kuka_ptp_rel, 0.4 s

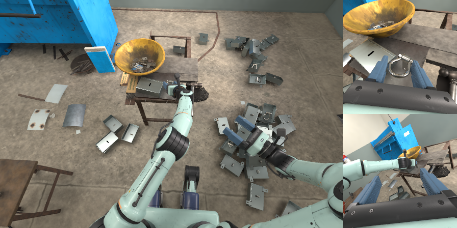R joints 26 5 -14 132 87 82 38, 321 -230 263, 69 72 -7, 67 -67 -32, 94. L joints -43 77 -54 52 131 -31 85, 649 42 91, 76 41 -50, 32 -91 -25, 56. Torso joints 16. Camera 68 3 823, 46 2 -89, 5 -100 0

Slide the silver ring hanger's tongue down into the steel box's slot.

L: PTP_REL {A1 0.10, A2 -8.44, A3 5.30, A4 4.66, A5 -3.53, A6 0.52, A7 -20.59}
L: GRIP(46.4)
